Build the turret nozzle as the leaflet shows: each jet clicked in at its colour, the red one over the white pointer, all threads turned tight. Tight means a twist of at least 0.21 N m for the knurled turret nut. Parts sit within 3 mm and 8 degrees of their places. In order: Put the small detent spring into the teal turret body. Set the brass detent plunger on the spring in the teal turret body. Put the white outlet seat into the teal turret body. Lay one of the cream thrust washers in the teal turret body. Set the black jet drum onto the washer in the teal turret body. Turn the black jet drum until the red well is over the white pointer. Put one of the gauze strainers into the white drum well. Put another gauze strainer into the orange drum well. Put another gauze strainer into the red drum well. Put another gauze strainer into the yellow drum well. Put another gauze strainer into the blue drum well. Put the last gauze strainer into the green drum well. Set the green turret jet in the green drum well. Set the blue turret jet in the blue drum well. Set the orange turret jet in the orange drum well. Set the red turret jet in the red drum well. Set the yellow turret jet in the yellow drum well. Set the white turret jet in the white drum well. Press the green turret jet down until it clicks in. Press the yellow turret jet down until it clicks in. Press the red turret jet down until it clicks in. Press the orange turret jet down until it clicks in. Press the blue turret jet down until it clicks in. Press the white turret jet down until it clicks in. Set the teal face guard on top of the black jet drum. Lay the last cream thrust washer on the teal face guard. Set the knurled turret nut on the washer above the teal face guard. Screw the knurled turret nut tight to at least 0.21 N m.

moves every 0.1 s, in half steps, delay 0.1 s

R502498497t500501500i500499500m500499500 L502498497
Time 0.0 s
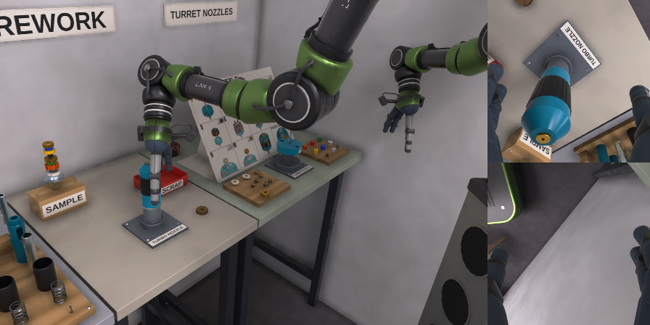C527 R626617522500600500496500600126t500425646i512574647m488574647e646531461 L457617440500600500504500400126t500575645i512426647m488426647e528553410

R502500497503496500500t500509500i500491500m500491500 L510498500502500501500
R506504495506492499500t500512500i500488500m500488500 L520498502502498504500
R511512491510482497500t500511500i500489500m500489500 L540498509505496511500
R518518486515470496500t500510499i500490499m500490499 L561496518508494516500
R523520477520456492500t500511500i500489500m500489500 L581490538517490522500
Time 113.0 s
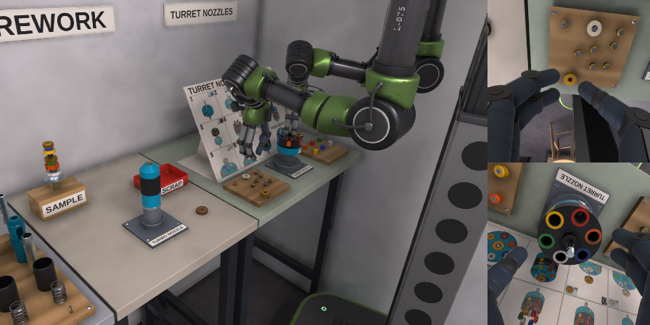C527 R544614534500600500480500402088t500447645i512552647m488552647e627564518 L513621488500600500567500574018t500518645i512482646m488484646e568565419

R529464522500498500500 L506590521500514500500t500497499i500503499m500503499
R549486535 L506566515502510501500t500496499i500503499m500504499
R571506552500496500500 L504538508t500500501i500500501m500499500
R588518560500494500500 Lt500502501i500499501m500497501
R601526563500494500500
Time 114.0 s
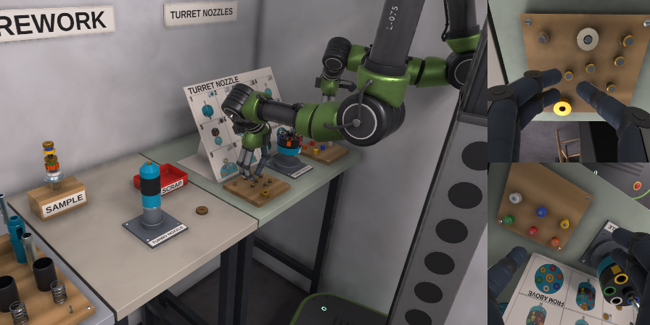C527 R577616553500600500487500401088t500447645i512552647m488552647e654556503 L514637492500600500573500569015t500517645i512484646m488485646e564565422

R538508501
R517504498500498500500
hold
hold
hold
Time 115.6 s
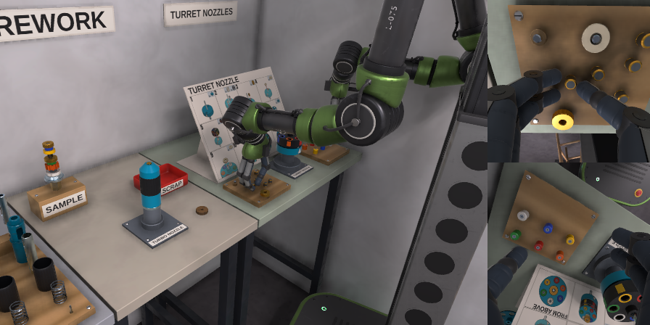C527 R581617553500600500488500401088t500447645i512552647m488552647e657554500 L515645490500600500573500569015t500517645i512484646m488485646e563565423

Lt500496500m500504500
L500500500t500501500i500501500m500501500
Lt500497499i500502499m500502499
hold
Li500502499
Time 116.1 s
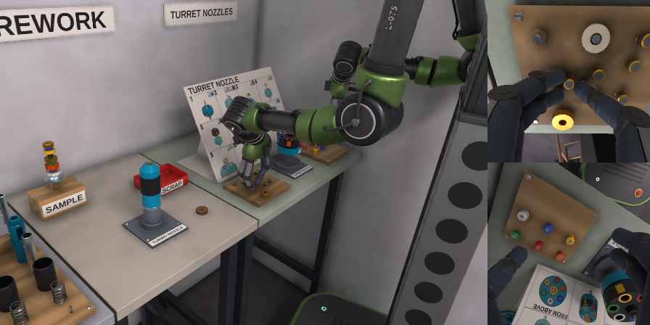C527 R581617553500600500488500401088t500447645i512552647m488552647e657554500 L515645491500600500573500569007t500513645i512488646m488489646e563565423

Lm500501500
Li500503499
Lt500499500
hold
hold
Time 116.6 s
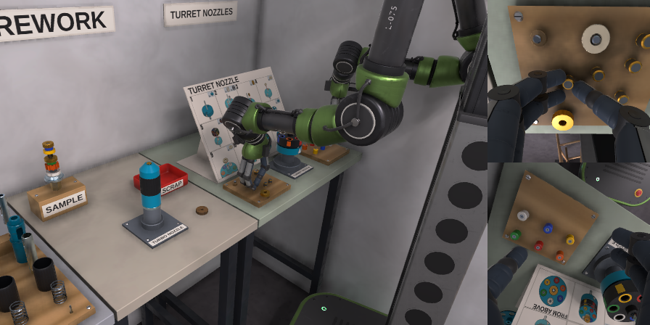C527 R581617553500600500488500401088t500447645i512552647m488552647e657554500 L515645491500600500573500569006t500512645i512488646m488490646e563565423

L503480500t500498499m500501500
L503462505
L509442526
L517432551500502500500
L524426580500504500500
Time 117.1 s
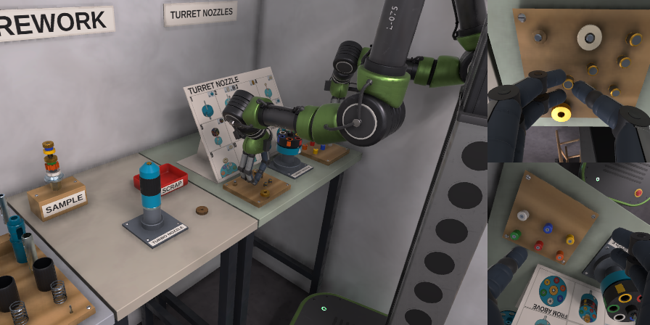C527 R581617553500600500488500401088t500447645i512552647m488552647e657554500 L515638493500600500573500568005t500512645i512489646m488491646e563565423

L530426598
L534430612500504500500
L537432614501506498500
L543438617501506498500
L549444613501506498500
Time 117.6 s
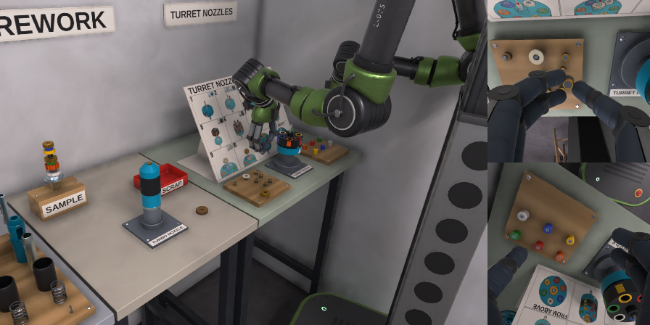C527 R581617553500600500488500401088t500447645i512552647m488552647e657554500 L522623516500600500575501566005t500512645i512489646m488491646e556563435

L562460604500506500500
L572476591500506500500
L570492566
L559500544501504498500
L537504521
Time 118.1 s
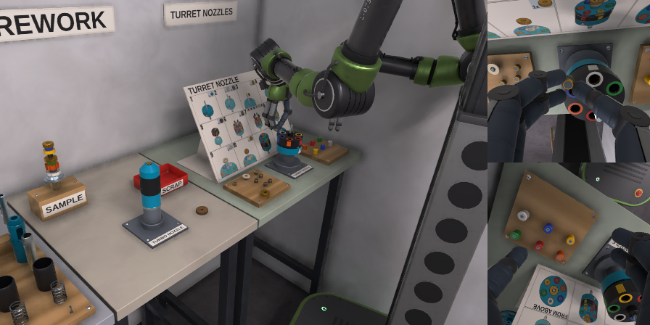C527 R581617554500600500488500401088t500447645i512552647m488552647e657554500 L535617536499600499578501563005t500512645i512489646m488491646e555561447

L518502507
hold
hold
hold
hold
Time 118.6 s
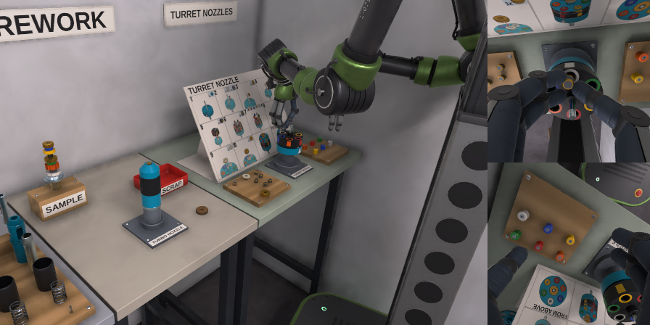C527 R581617554500600500488500401088t500447645i512552647m488552647e657554500 L538617538500600500578500562005t500512645i512489646m488491646e555561447

hold
L500498497
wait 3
L505506497
L508512496502500501500
L508518496
L505516497t500499500
